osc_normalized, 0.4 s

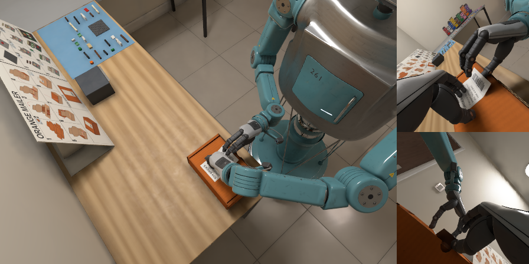R 474 -68 102, 91 -2 -42, 42 -4 91, 28, tips 15 21 125, 21 65 125, 5 64 125. L 536 -42 83, 0 -1 -100, -2 100 -1, 43, tips 15 -18 124, 21 -77 125, 4 -75 125. Base. Camera 722 139 892, -24 -38 -89, -77 63 -6

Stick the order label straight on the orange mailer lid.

[-0.145, 0.006, 0.025, 0.000, 0.000, 0.000, 0.51, 0.000, 0.029, 0.001, 0.000, 0.000, 0.000, 0.000, 0.000, 0.000, 0.000, 0.000, 0.000, 0.000, 0.000, 0.000, 0.15, 0.000, 0.000, 0.000, -0.003, 0.014, 0.000, 0.000, 0.000, 0.000, 0.000, 0.000, 0.000]
